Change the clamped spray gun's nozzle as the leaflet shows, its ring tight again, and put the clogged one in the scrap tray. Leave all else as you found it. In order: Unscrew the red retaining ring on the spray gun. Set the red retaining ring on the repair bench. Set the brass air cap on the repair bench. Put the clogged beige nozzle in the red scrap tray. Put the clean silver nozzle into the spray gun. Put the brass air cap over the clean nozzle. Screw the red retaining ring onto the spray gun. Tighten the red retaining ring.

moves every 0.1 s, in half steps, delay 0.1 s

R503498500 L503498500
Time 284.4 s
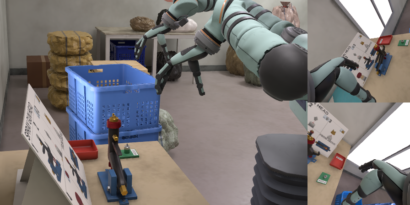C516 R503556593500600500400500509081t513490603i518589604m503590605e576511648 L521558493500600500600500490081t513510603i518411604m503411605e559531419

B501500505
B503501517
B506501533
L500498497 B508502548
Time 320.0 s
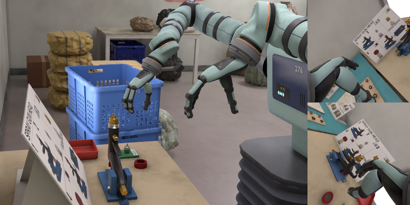C516 R494585550501600500420501441039t513514604i520566605m506565605e535521632 L534558454500600500596500527081t513510603i518411604m503410605e597531399

R452484437500506500500
R449492434500506503500
R456496443
R469498457499502502500
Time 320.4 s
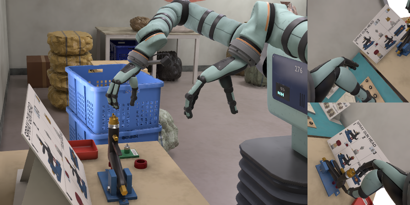C516 R483581537501600501417501444040t513513605i520566606m506566605e526520619 L534559454500600500596500527081t513510603i518411604m503410605e597531399

R483498477499502502500
hold
hold
hold
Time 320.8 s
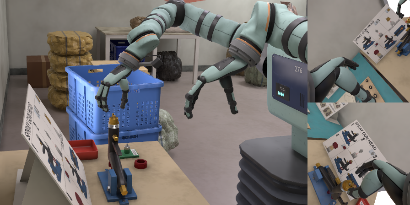C516 R478581531501600501416501446040t513513605i520566606m506566605e522521612 L534559454500600500596500527081t513510603i518411604m503410605e597531399

R502516501
R502532501
R502534501
R502528501
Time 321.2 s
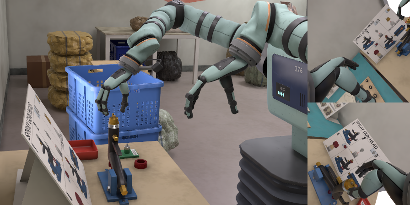C516 R478585531500600500416501445040t513513605i520566606m506566605e521522612 L534559454500600500596500527081t513510603i518411604m503410605e597531399

R503516503
hold
hold
R503496500t500503500i500497500m500497500
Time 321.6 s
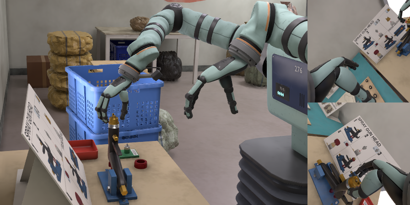C516 R478589531500600500416500445040t513513605i520566606m506566605e521525612 L534558454500600500596500527081t513510603i518411604m503410605e597531399

Rt500505500i500495500m500495500
Rt500505500i500495500
Rt500505500i500494500m500495500
Rt500504500i500494500m500495500
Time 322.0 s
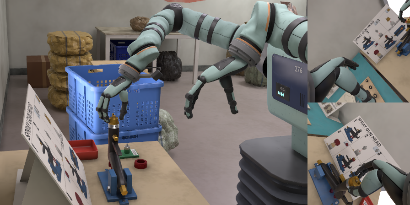C516 R478589531500600500416500445031t513517605i520561606m506561605e521525612 L534559454500600500596500527081t513510603i518411604m503410605e597531399

Rt500504500i500494500m500495500
Rt500504500i500494500m500495500
Rt500505500i500494500m500495500
Rt500505500i500494500m500495500
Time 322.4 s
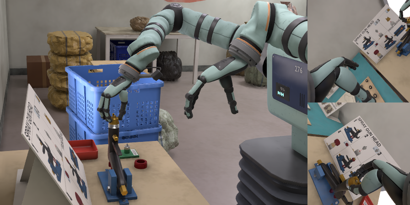C516 R478589531500600500416500445021t513521605i520554606m506556605e521525612 L534559454500600500596500527081t513510603i518411604m503410605e597531399

R502498501t500502499i500498499m500499499
Rt500507498i499497498m500498498
Rt501512497i499495498m499496498
Rt501513496i499494498m499495498
Ri499493498m500494498
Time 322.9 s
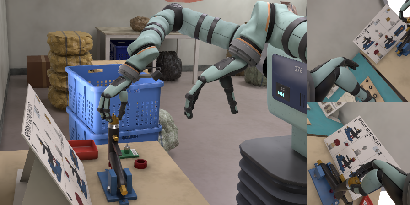C516 R478589531500600500416500445019t513522604i520553605m505555605e521525612 L534559454500600500596500527081t513510603i518411604m503410605e597531399

Rt501512497m500494498
hold
hold
R503486500
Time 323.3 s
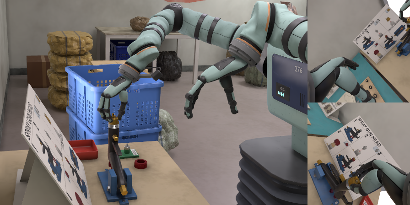C516 R478589531500600500416500445018t513523604i521553605m505554605e521525612 L534559454500600500596500527081t513510603i518411604m503410605e597531399

R504474501
R507464504
R516462506500496500500
R540470511500494500500
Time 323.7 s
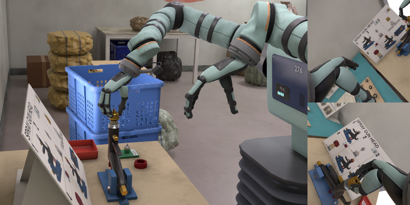C516 R479585531500600500416500446018t513523604i521553605m505554605e522522613 L534559454500600500596500527081t513510603i518411604m503410605e597531399

R561482519500492500500
R571496522500490500500
R571512522500490500500e519498530
R561540519501488498500e510508522
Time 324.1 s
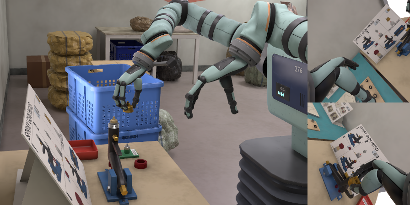C516 R490581534500600500420500441018t513523604i521553605m505554605e526520619 L534558454500600500596500527081t513510603i518411604m503410605e597531399

R548568515501486498500
R533588510500488497500
R523598507498488499500
R514600505500486500500
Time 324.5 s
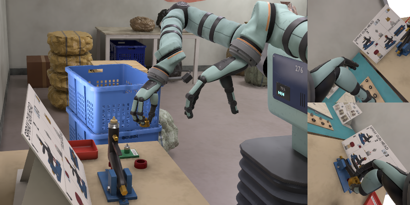C516 R500595538500600500425500434018t513523604i521553605m505554605e527525623 L534559454500600500596500527081t513510603i518411604m503410605e597531399

R510600504500486500500
R506596502500486500500
R504588501500488500500
R504570501499492502500
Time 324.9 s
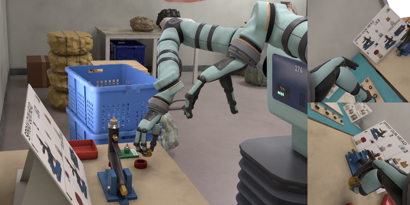C516 R502618538501600500433501426018t513523604i521553605m505554605e523539621 L534558454500600500596500527081t513510603i518411604m503410605e597531399

R502552501499494502500
R502534501
R502520501t501509498i499495499m500496499
R502508501500498500500t500503500i500498500m500499500
